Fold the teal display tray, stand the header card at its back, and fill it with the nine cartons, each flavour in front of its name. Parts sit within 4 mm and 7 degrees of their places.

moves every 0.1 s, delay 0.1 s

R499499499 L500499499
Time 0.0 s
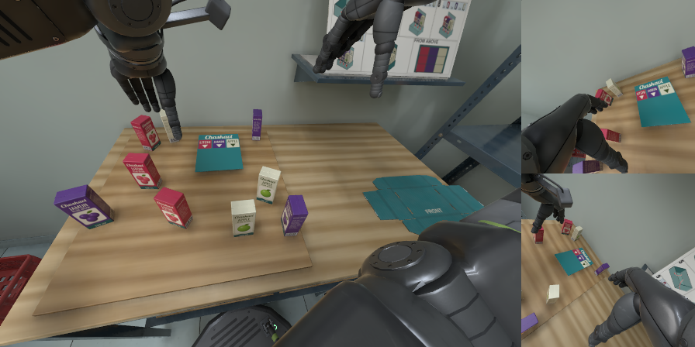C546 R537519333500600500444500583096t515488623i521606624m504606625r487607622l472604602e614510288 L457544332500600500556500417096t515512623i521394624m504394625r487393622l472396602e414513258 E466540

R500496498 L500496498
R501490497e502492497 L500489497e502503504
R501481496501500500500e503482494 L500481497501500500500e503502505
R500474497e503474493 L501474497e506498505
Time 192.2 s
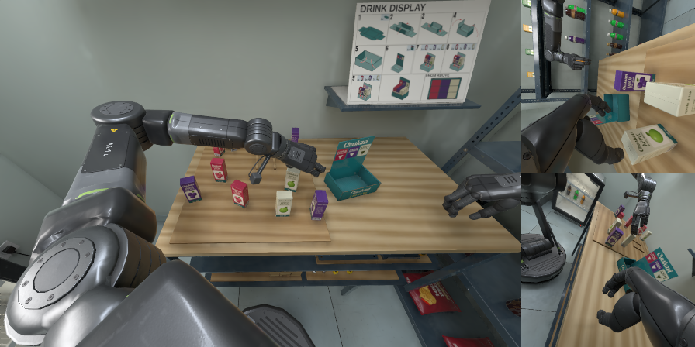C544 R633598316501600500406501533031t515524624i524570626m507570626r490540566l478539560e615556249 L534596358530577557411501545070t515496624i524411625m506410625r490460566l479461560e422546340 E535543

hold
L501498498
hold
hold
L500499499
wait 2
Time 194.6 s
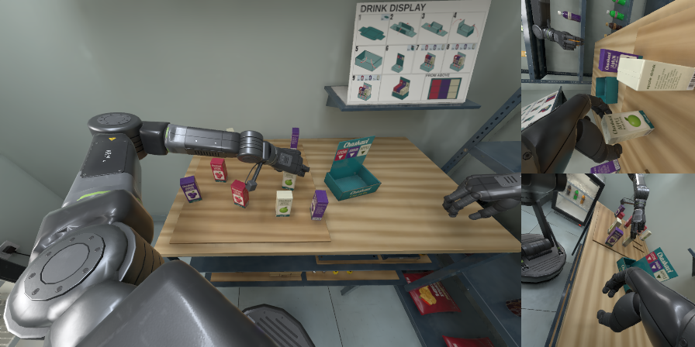C544 R633598316501600500406501533031t515524624i524570626m507570626r490540566l478539560e615556249 L525606367519577561405500530054t515489624i523420625m506419625r490460566l479461560e418551338 E535543

Lt500496500i500505500m500505500
Lt500496500i500505500m500505500
Lt500496500i500499500m500505500
Lt500499500i501500500m500501500
Lt500494499i500503499m500502499r500500499l500500499
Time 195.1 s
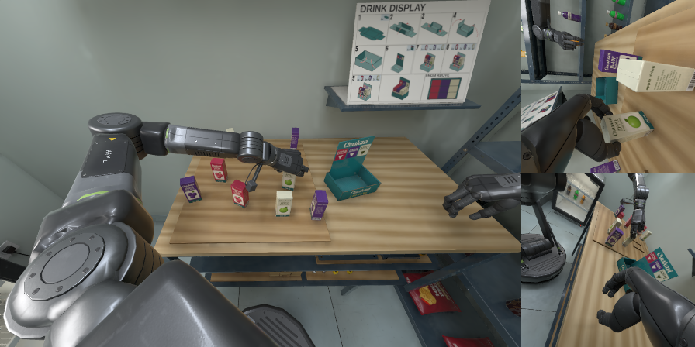C544 R633598316501600500406501533031t515524624i524570626m507570626r490540566l478539560e615556249 L525606367520577561405500530046t515485624i524425625m506424625r490460566l479461560e418551338 E535543

Lt500489498i499506499m500505498r500500497l501500497
Lt501485498i499508499m500507498
Lr500500497
L500493499i500508499m500508498r500500497l501500497
L500485499e500490500
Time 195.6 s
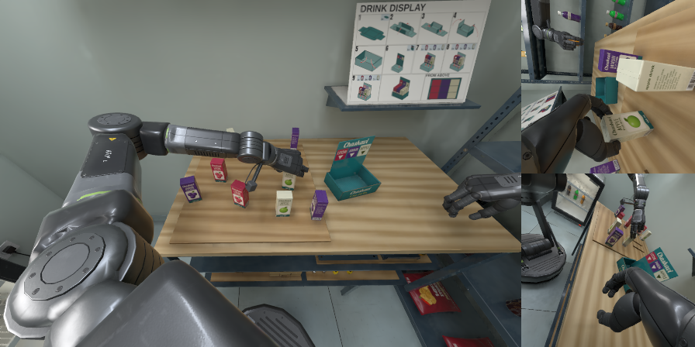C544 R633598316501600500406501533031t515524624i524570626m507570626r490540566l478539560e615556249 L525606367519577561405500530044t515483624i524425625m506425625r490460563l479461557e418551338 E535543

L507476498500498500500t500486498i499508499r500500497
L518470496500494501500r500500497l500500498
L532470495500491501500
L543475494501490500500
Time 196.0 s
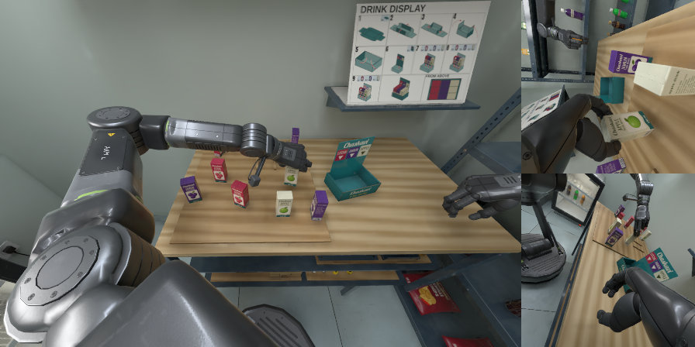C544 R633598316501600500406501533031t515524624i524570626m507570626r490540566l478539560e616556249 L529598367517577562404500527044t516484624i524425625m507425625r490460560l479461554e421547339 E535543

L550480493501489500500r500499498l500499499
L552483493500489500500
L553486494500490500500e565490508
L553488494501490500500r499499499l500499499
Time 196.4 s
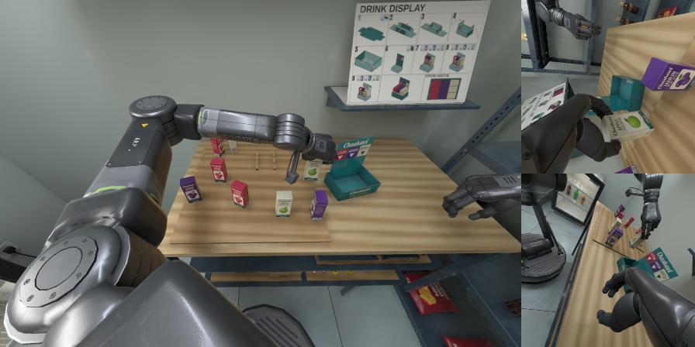C544 R633599316501600500406501533031t515524624i524570626m507570626r490540566l478539560e615556249 L547590365507577563401499512044t516484624i524425625m507425625r490460558l479460552e443545346 E535543

L553491496501490500500
L553495499501490500500
L553497504501490500500r500498499l500499499
L552499508501490500500
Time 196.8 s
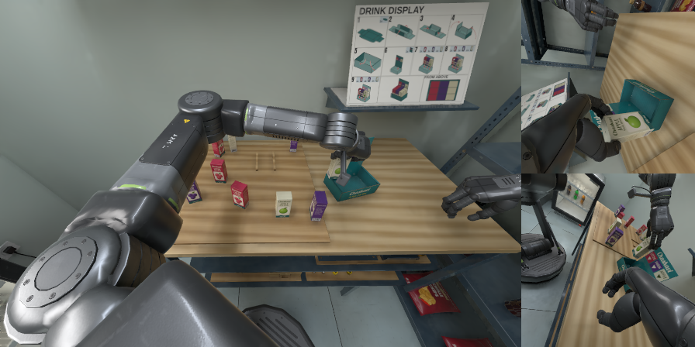C544 R633599316501600500406501533031t515524624i524570626m507570626r490540566l478539560e615557249 L569587364497577564400498497044t516484624i524425625m507425625r490459557l478459552e469543346 E535543

L548500513501490500500e556503480
L543502517501491500500e552504477
L534505520501492499500e544508478
L524508520501493499500e534510480
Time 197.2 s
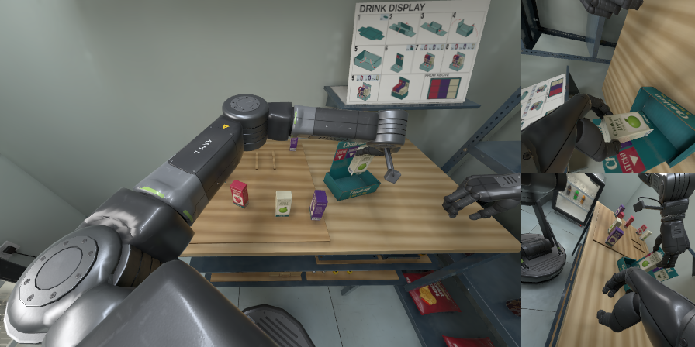C544 R633599316501600500406500533031t515524624i524570626m507570626r490540566l478539560e615557248 L587587368488577563401498484044t516484624i524425625m507425625r490457556l478458551e493543338 E535543

L513510517501495500500e524508484
L506509512501497500500e515507489
L500506507
L498503503
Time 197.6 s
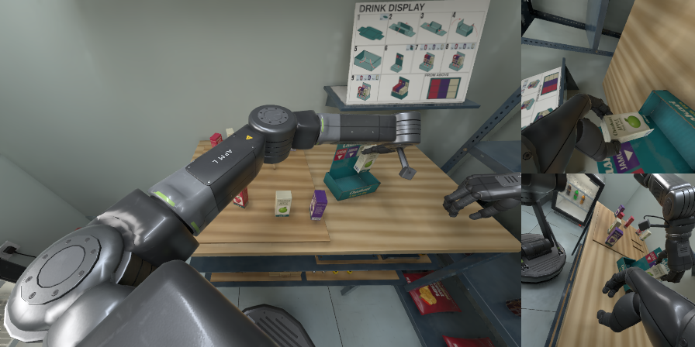C544 R633598316500600500406500533031t515524624i524570626m507570626r490540566l478539560e615556248 L597591375482576562403497474044t516484624i524425625m507425625r490457556l478458551e504546331 E535543

hold
hold
hold
hold
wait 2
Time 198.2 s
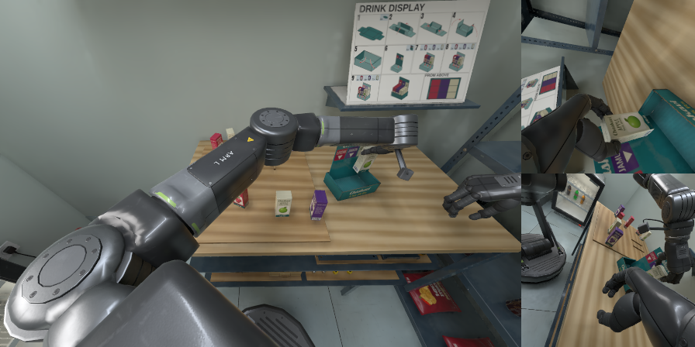C544 R633599316500600500406500533031t515524624i524570626m507570626r490540566l478539560e615556248 L597592376482576562403498474044t516484624i524425625m507425625r490457556l478458551e504547331 E535543

L497498500
hold
hold
hold
L499507501499499499500
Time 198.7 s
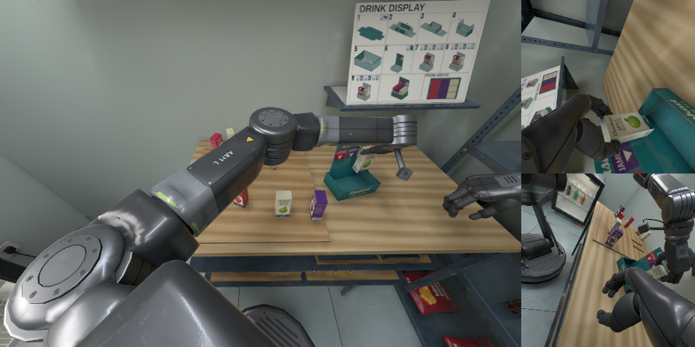C544 R633599316500600500406500533031t515524624i524570626m507570626r490540566l478539560e615556248 L597592376482576562403498475044t516484624i524425625m507425625r490457556l478458551e504547331 E535543

L499516501
L498522501
L498520502499500500500
L498520505
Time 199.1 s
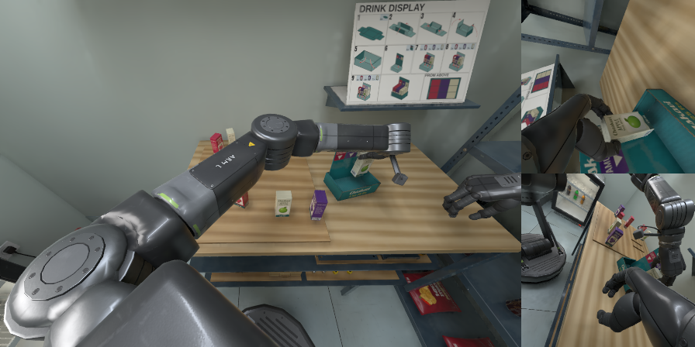C544 R633599316500600500406500533031t515524624i524570626m507570626r490540566l478539560e615556248 L597599377482577561404498474044t516484624i524425625m507425625r490457556l478458551e504550331 E535543

L499518506
L500514504
L501508502501501499500
L500504500
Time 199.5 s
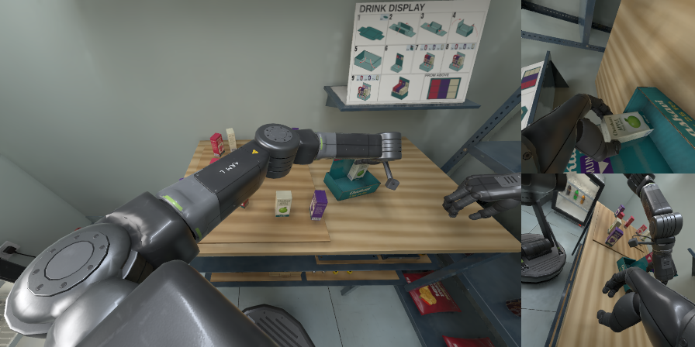C544 R633599316500600500406500533031t515524624i524570626m507570626r490540566l478539560e615556248 L597606379482578560404498474044t516484624i524425625m507425625r490457556l478458551e506555330 E535543

L498502501500500500500
hold
L498500500
hold
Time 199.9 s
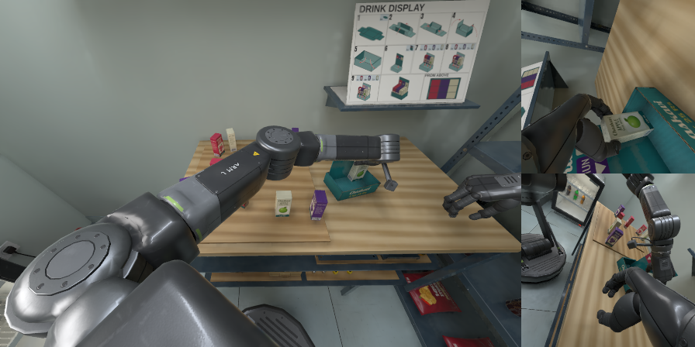C544 R633598316500600500406500533031t515524624i524570626m507570626r490540566l478539560e615556249 L597608379482577561403498474044t515484624i524425625m506425625r490457556l478458551e506556329 E535543

hold
Lt500493499i500503499m500503499
Lt501500500i501500500m500500501
L498499500t500501500i500499500m500499500
L498497500t500501500i500498500m500498500
L498490499t500502500i499498500m500498499
L497481498t500503500i500497500m500497500
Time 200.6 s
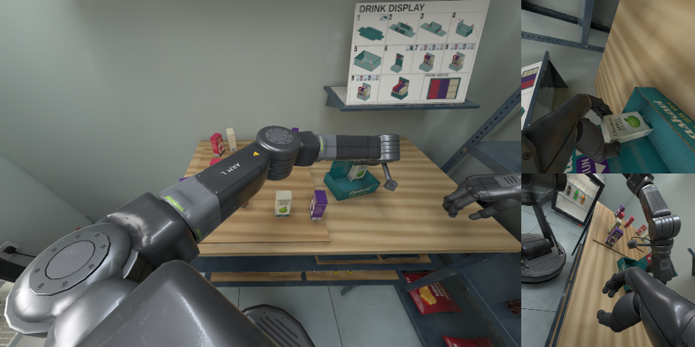C544 R633599316500600500406500533031t515524624i524570626m507570626r490540566l478539560e615556249 L597608380482577561403498474047t515485624i524423625m506423625r490457556l478458551e506556329 E535543

L495472491500501499500t500508500i500492500m500492500r500501504l500501503
L489469483500502499500t500510500i500488500m500489500e484481513
L476472477500503500500r500502507l501502506e472478519
L461480475500504500500t500504500m500495500l500501503e460481524
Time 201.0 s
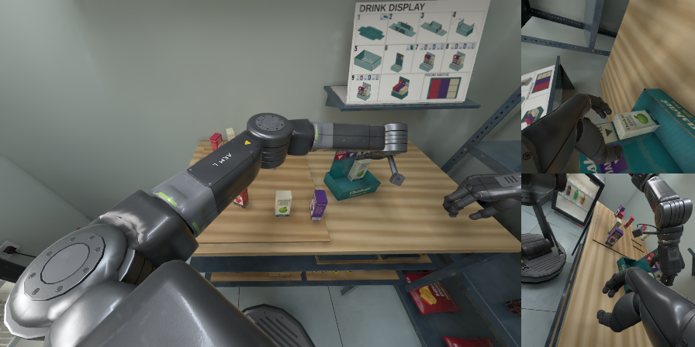C544 R633598316500600500406500533031t515524624i524570626m507570626r490540566l478539560e615556248 L595597375484577561403499476065t515494624i524414625m507414625r490458559l478459553e502550333 E535543

L451487478499504500500r500499503l500500503
L445494482499504500500r500500502l500500502
L444496486499504500500r500500502
L444498489500504500500r500501503
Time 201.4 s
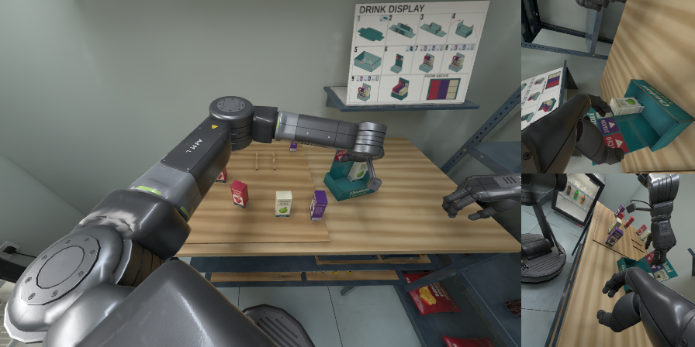C544 R633599316500600500406500533031t515524624i524570626m507570626r490540566l478539560e615556249 L576592366488577562402500482071t515496624i524411625m507411625r490459564l478460557e482545343 E535543

L443499492500504501500r500501501l501500501
L443499494500503501500r500501501e444497506
L443499499499503501500e442498502
L443499503499504500500l500501501e440498497
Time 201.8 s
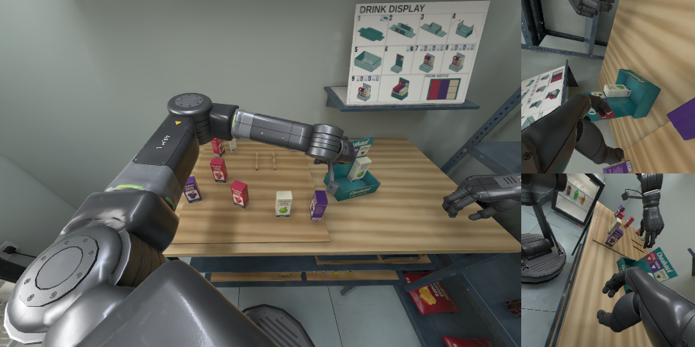C544 R633599316500600500406500533031t515524624i524570626m507570626r490540566l478539560e615556249 L553592363492577563401500488071t515496624i524411625m507411625r490460566l479460559e459544347 E535543

L443499506499504500500
L443498507500504500500
L443500507500504501500
L444499507500504500500
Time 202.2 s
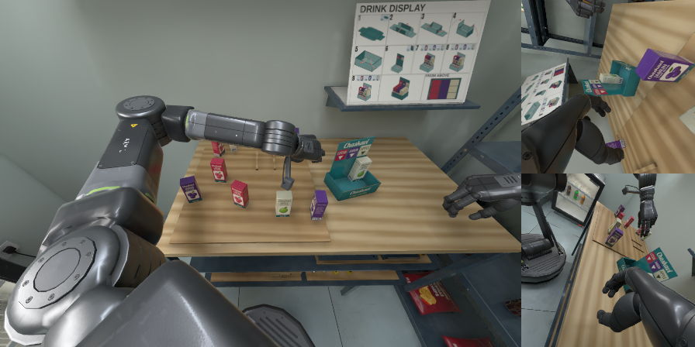C544 R633598316501600500406500533031t515524624i524570626m507570626r490540566l478539560e615556249 L530591366496577564400500494071t515496624i524411625m507411625r490460566l478461559e434544344 E535543

L445499508500503500500
L445499508500503500500
L445498508500504500500
L444498508500504500500
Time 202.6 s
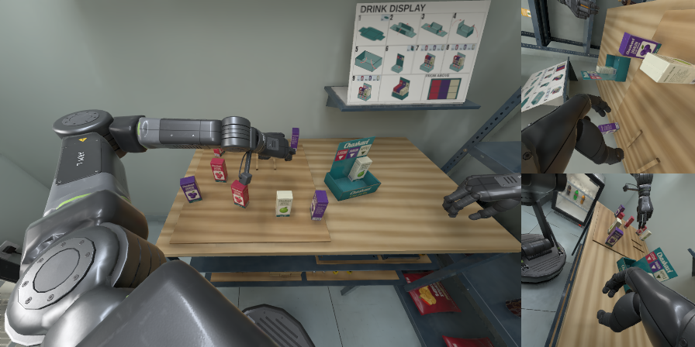C544 R633598316501600500406501533031t515524624i524570626m507570626r490540566l478539560e615556249 L507591369500577564400500499071t515496624i524411625m507411625r490460566l478461559e409547333 E535543

L444498508500504500500
L445499508500504500500
L445499508500504500500
L447500508500504501500e475509459
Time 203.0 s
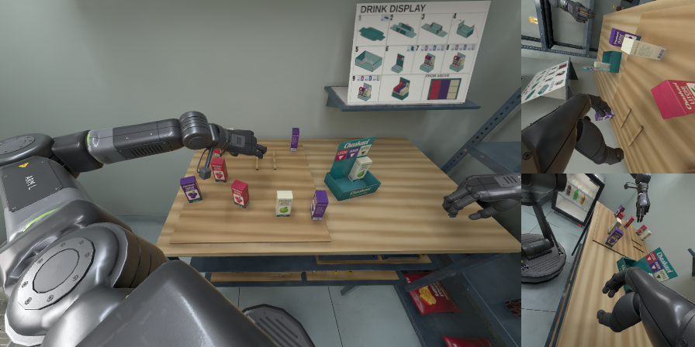C544 R633598316501600500406501533031t515524624i524570626m507570626r490540566l478539560e615556249 L484591373504577564400501505071t515496624i524411625m507411625r490460566l478461559e390550314 E535543

L449501508500504501500e481511463
L453503506500504500500
L461505505500504500500
L470508504500503500500
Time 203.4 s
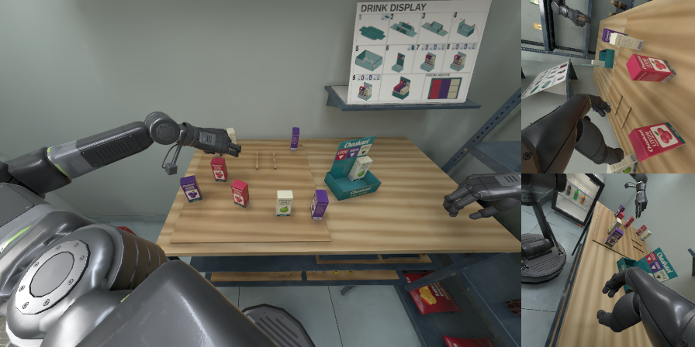C544 R633598316501600500406501533031t515524624i524570626m507570626r490540566l478539560e616556249 L464592376508577564401501511071t515496624i524411625m507411625r490460566l478461559e381554299 E535543

L481509502
L489508501500501501500
L495504500500501501500
hold
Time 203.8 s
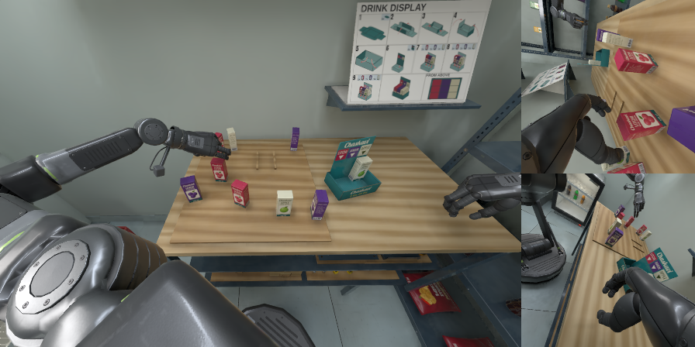C544 R633598316501600500406501533031t515524624i524570626m507570626r490540566l478539560e616556249 L457595378509577563401501513071t515496624i524411625m507411625r490460566l478461559e379555294 E535543

hold
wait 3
L503498498
L504498498
hold
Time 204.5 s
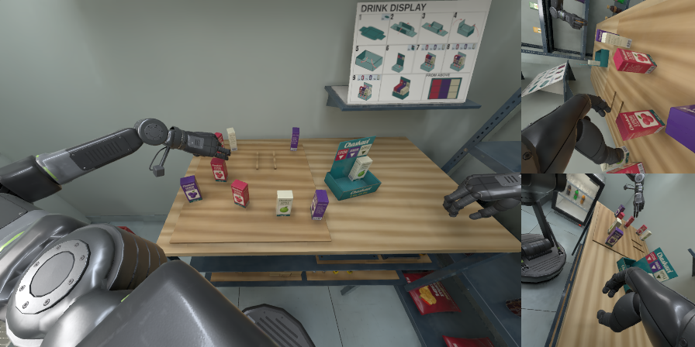C544 R633598316501600500406501533031t515524624i524570626m507570626r490540566l478539560e616556249 L457596377509577563401501514071t515496624i524411625m507411625r490460566l478461559e379555294 E535543

hold
hold
L500510499501501500500t500497500i500504500m500503500
L500521500t500495500i500506500m500505500
L500524500m500505500
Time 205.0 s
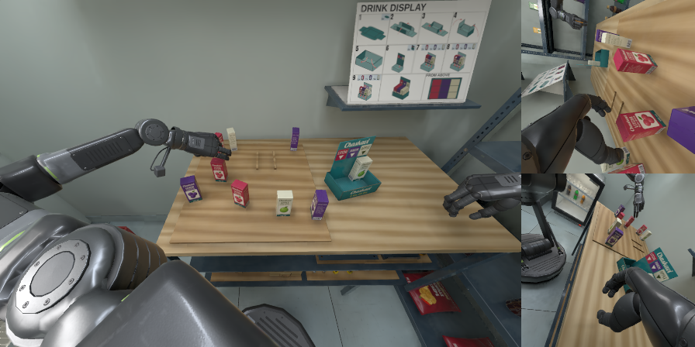C544 R633598316501600500406501533031t515524624i524570626m507570626r490540566l478539560e615556249 L457597378510577563401501514070t515496624i524411625m507411625r490460566l478461559e379555294 E535543

L500519500t500495500i500505500m500505500
L500510499t500496500i500505500m500505500
Lt500496500i500505500m500505500
Lt500496500i500505500m500505500
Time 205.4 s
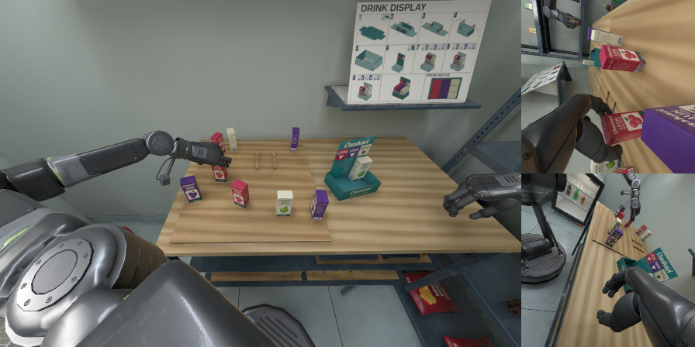C544 R633598316501600500406501533031t515524624i524570626m507570626r490540566l478539560e616556249 L457606378510577564401500515057t515490624i524418625m506418625r490460566l478461559e380554295 E535543

Lt500496500i500505500m500505500
Lt500496500i500505500m500505500
Lt500496500i500505500m500505500
L500499499t499500500i500499500m500502500
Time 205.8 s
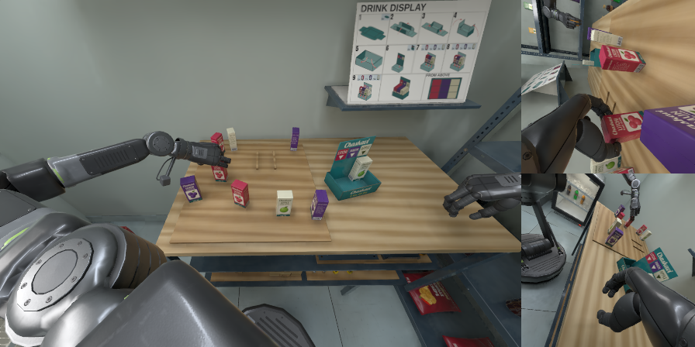C544 R633598316501600500406501533031t515524624i524570626m507570626r490540566l478539560e616556249 L457605378510576564401500515048t515486624i524423625m506423625r490460566l478461559e380554295 E535543

Lt500495500i500502500
Lt500489499i500504500m500503499r500500497l501499498
Lt501485498i499507499m500506498
Lr500500497l501499497
L501494499t501485498i499509499m499509498r500500497
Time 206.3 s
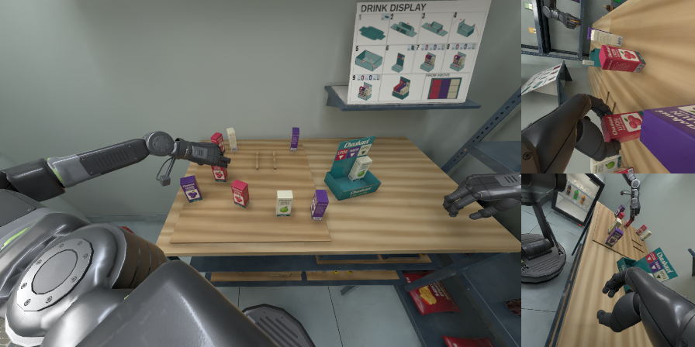C544 R633598316501600500406501533031t515524624i524570626m507570626r490540566l478539560e615556249 L457606378510576564401501515044t515483625i524424626m507425625r490460564l479460558e380554295 E535543

L502484499r500500497l500500498
L511475497500499500500r500500497l500500498
L526471494500497501500t501485497m500508498r500500497l500500498e505498510
L541476492500495501500e509496522
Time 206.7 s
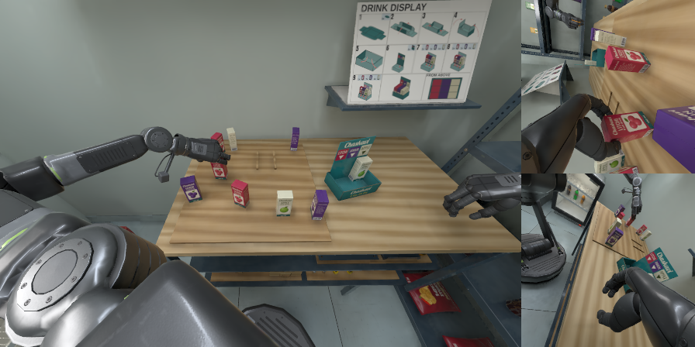C544 R633598316501600500406501533031t515524624i524570626m507570626r490540566l478539560e616556249 L457602378510577564401500514043t515484625i523425626m506426625r490460561l479460556e380554295 E535543

L552482491501494500500r500499497l500499498e515493531
L556489489500495500500
L558491489500495500500
L557493489500494500500r499499499l500499498
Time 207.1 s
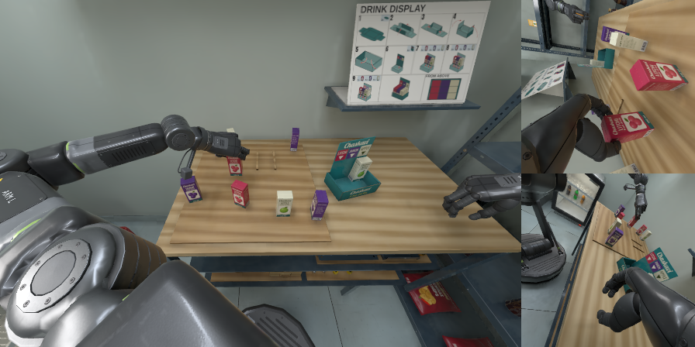C544 R633598316501600500406501533031t515524624i524570626m507570626r490540566l478539560e615556249 L477594375504577564400499507043t516484624i524425626m506426625r490460558l479459553e386552307 E535543

L558493489501494499500
L558493488501495499500
L557493488500495500500t500485497r500498499e549490543
L557493488500495500500e555488540
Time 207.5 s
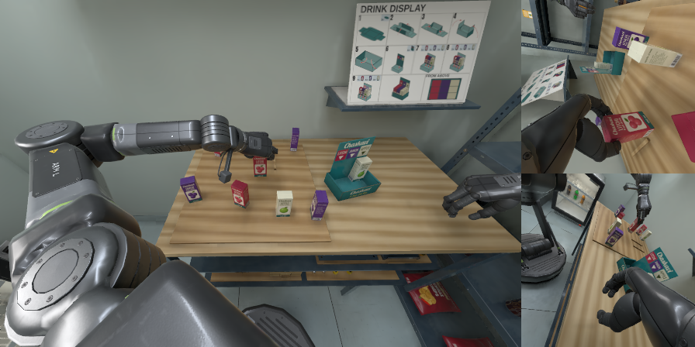C544 R633599316501600500406501533031t515524624i524570626m507570626r490540566l478539560e615556249 L501592371499576565400499499043t516484624i524425626m506426625r490459557l478458551e401548326 E535543

L558493489500494500500e560488536
L557494489500494500500e563490530
Re500501501 L557493489501495500500e565493524
L557494489501495500500e567493518
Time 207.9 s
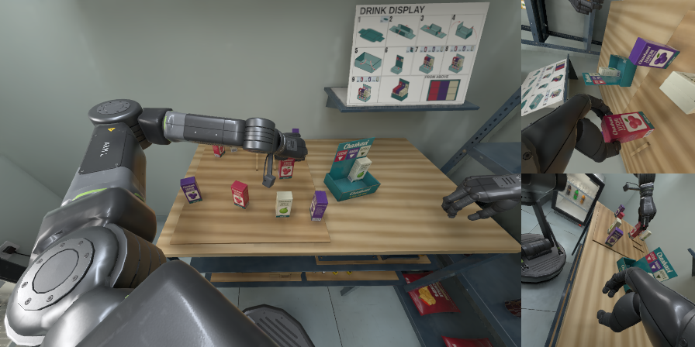C544 R633599317501600500406501533031t515524624i524570626m507570626r490540566l478539560e615556249 L525591367494577564400499491043t516484624i524426626m506426625r490457556l478458551e426544341 E535543

L557494489500495500500
L557492491500495499500
L556496492500495500500
L554496497501495500500
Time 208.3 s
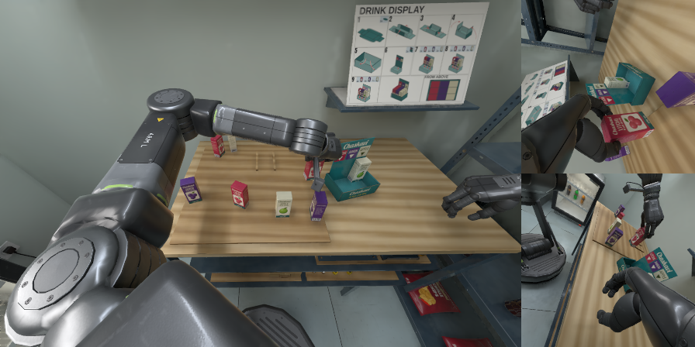C544 R633599316501600500406501533031t515524624i524570626m507570626r490540566l478539560e615556249 L548588363489577563401499484043t516484624i524426626m506426625r490457556l478458551e453542347 E535543

L552499503501495500500e557500492
L544503510501496499500e545502491
L532506515501497499500e533505492
L519508516501497499500
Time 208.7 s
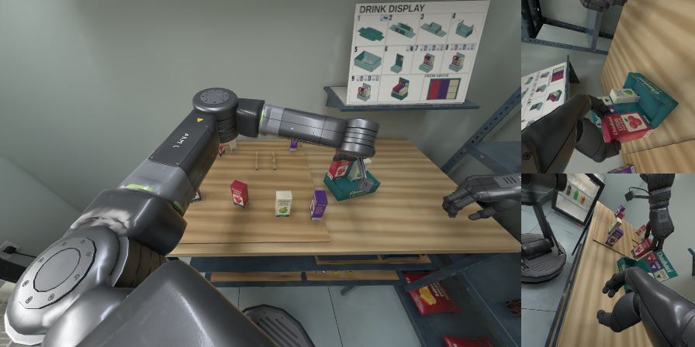C544 R633599316501600500406501533031t515524624i524570626m507570626r490540566l478539560e615557249 L567588363484577562403498477043t516484624i524426626m506426625r490457556l478458551e477542344 E535543

L509509513500498500500
L503506508
Lt499485498
L499499500501500499500
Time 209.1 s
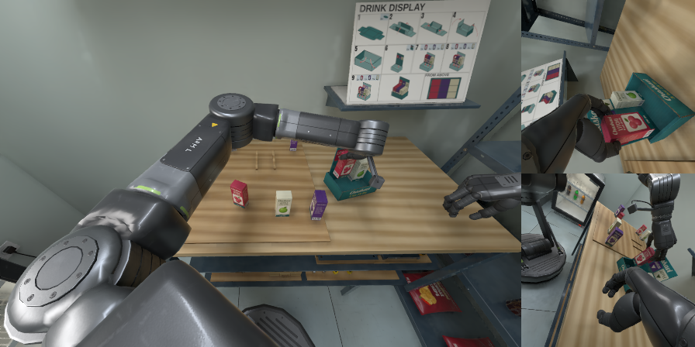C544 R633598316500600500406500533031t515524624i524570626m507570626r490540566l478539560e615556248 L575592369482577562404498473043t516484624i524426626m506426625r490457556l478458551e483544342 E535543

L498499500
hold
hold
hold
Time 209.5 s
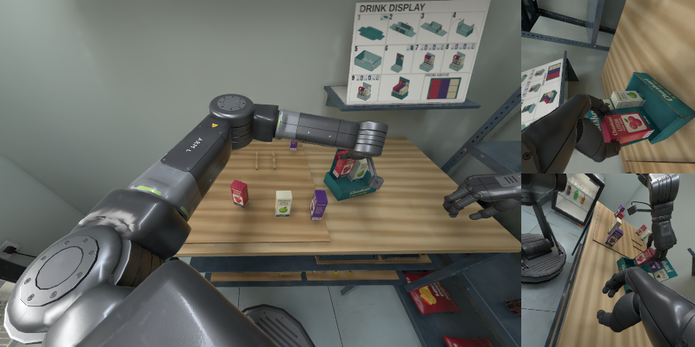C544 R633598316500600500406500533031t515524624i524570626m507570626r490540566l478539560e615556248 L576592369482576562404499473043t515484624i524426626m506426625r490457556l478458551e483544342 E535543

hold
L497499500
hold
hold
L498498499
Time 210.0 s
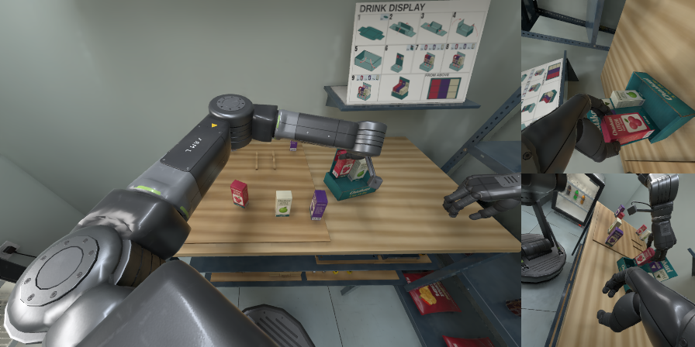C544 R633598316500600500406500533031t515524624i524570626m507570626r490540566l478539560e615556248 L575592370482576562404499473043t515484624i524426626m506426625r490457556l478458551e482544343 E535543

hold
hold
L498505501
L498515502499500499500t501484498i499508498
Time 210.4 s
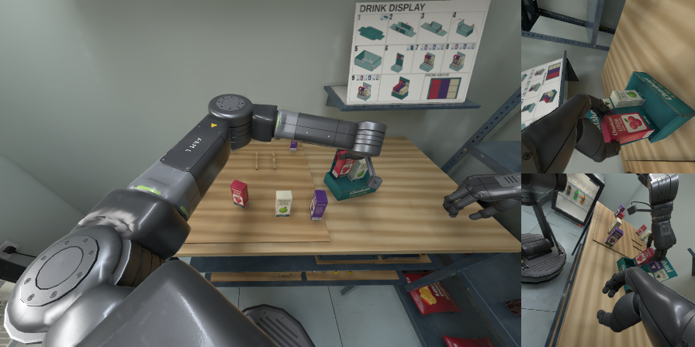C544 R633598316500600500406500533031t515524624i524570626m507570626r490540566l478539560e615556248 L575592369482576562404499473043t515484624i524426626m506426625r490457556l478458551e482544343 E535543

L497521503
L497521504499500499500
L496520504500500499500
L496520505e500510500
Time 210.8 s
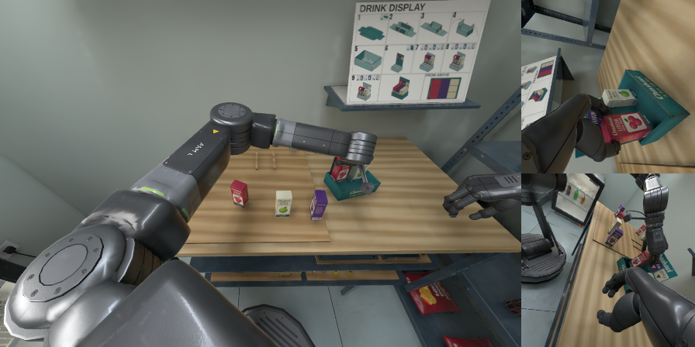C544 R633598316500600500406500533031t515524624i524570626m507570626r490540566l478539560e615556248 L574601371483577561404500473043t515484624i523426625m506426625r490457556l478458551e481549343 E535543

L495516503
L495509501
L496505500
L498503500
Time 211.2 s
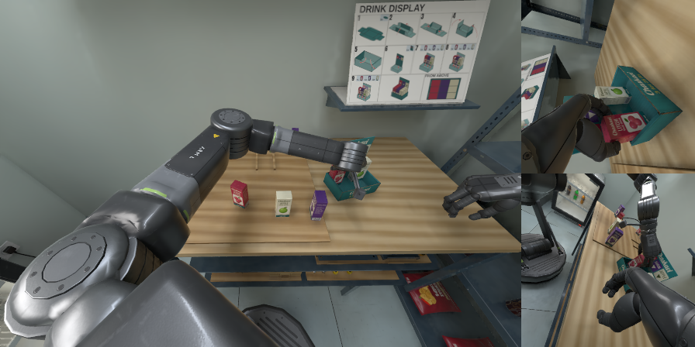C544 R633599316501600500406500533031t515524624i524570626m507570626r490540566l478539560e615556248 L573607372483577561404500473043t515484624i523426625m506426625r490457556l478458551e480552343 E535543

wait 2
L498500500
hold
L498500500
Lt502491499i500505499m500505499
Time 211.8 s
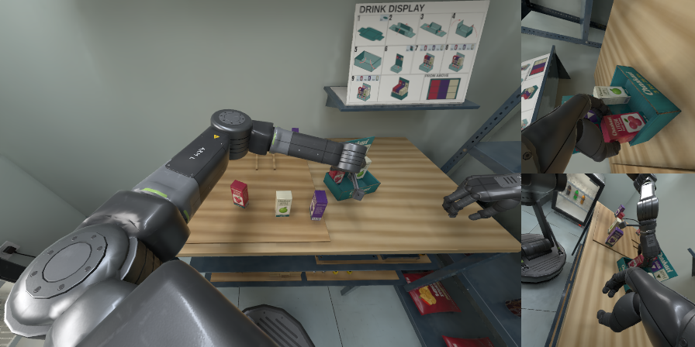C544 R633599316500600500406500533031t515524624i524570626m507570626r490540566l478539560e615556249 L573608373483577561404500473044t514484624i523426625m506426625r490457556l478458551e480553343 E535543

Lt500498500i500501500m500501500
Lt500501500i500499500m500499500
Lt500501500i500498500m500498500
Lt500502500i500498500m500498500
Lt500503500i500498500m500498500
Lt500506500i500494500m500493500r500501502l500501502
Lt501503500m500494500r500503504l500501503
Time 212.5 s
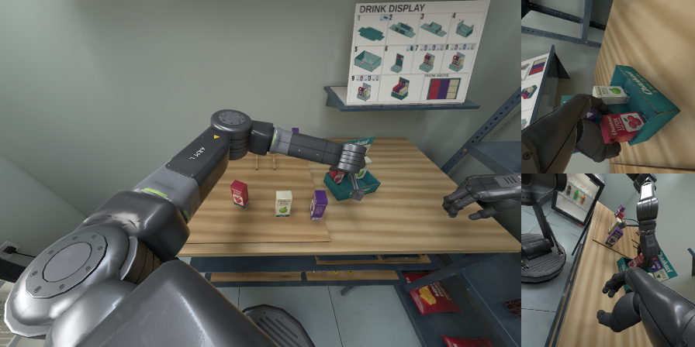C544 R633599316500600500406500533031t515524624i524570626m507570626r490540566l478539560e615556249 L573608373483577561404500473048t514486624i523423625m506423625r490457556l478458551e480553343 E535543

Lr500502506l501502506
Lr500501504l500501504
L499495500r500500502l500500503
L499486500r500500502l500500502
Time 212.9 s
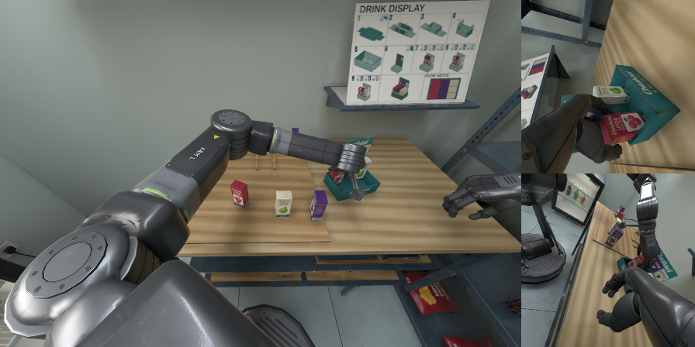C544 R633599316500600500406500533031t515524624i524570626m507570626r490540566l478539560e615556249 L573608373483577561404500473058t515490624i523418625m506417625r490460562l478460556e480553343 E535543

L499481499r500500502
L499486499r500500502
Lr500500502l501500501
Lr500500502
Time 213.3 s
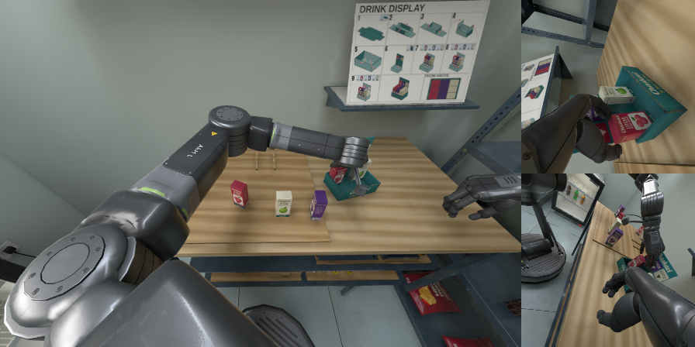C544 R633599316500600500406500533031t515524624i524570626m507570626r490540566l478539560e615556249 L573603373483577561404500473058t515490624i523418625m506417625r490460564l478460558e480551344 E535543

Lr500500502l500500501
Ll500501501
Le500506500
L499499499e498516500
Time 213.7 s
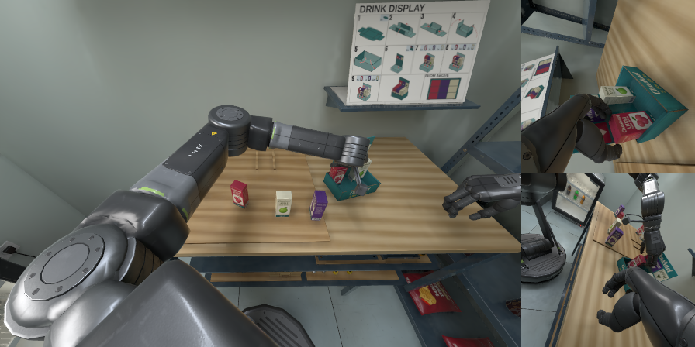C544 R633599316500600500406500533031t515524624i524570626m507570626r490540566l478539560e615556249 L573603373483577561404500473058t515490624i523418625m506417625r490460566l478460559e480551344 E535543

Le499523499
Le499526498
Le499522498
hold
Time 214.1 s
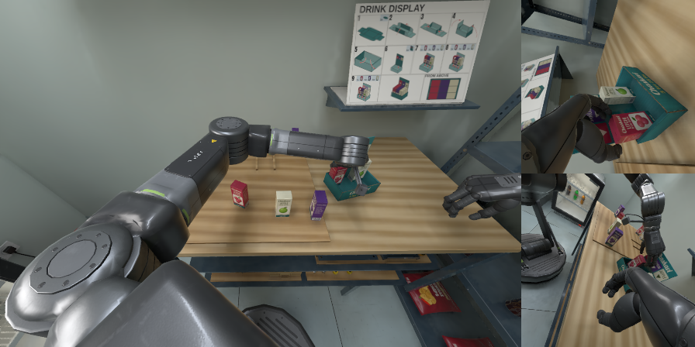C544 R633599316500600500406500533031t515524624i524570626m507570626r490540566l478539560e615556249 L573603373483577561404500473058t515490624i523418625m506417625r490460566l479461560e479558343 E535543

hold
hold
hold
L494485489494504496500
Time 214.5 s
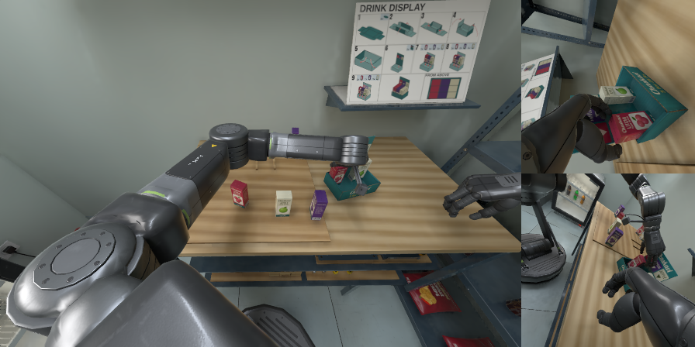C544 R633598316500600500406500533031t515524624i524570626m507570626r490540566l478539560e615556249 L573603373483577561404500473058t515490624i523418625m506417625r490460566l479461560e479561343 E535543

L487473478487508492500
L476470468483512489500
L466477461481513488500
L461483459480513488500
